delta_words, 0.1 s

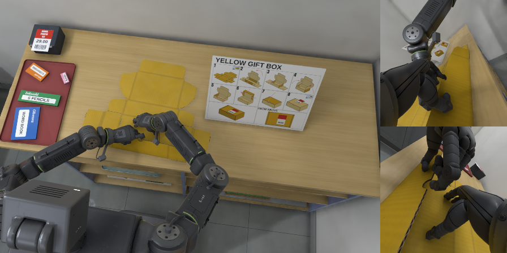R -181 1290 476, -2 100 2, -91 -3 42, 81, tips 15 -11 103, 18 89 104, 6 91 105, -11 90 102, -24 88 86. L -210 1249 412, 35 93 10, -90 37 -25, 28, tips 10 -11 90, 13 -67 91, 5 -36 62, -8 -34 56, -18 -33 50. Base. Camera 1303, 0 93 35, 100 0 0

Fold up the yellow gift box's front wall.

R down 6 near 2 tipnear 1 tipright 1 close 8t504502501m500493502r500500500 L left 7 up 6 near 33 tipaway 0 open 2t499502500i500500500m500500500r500500500l500500500 B500500500
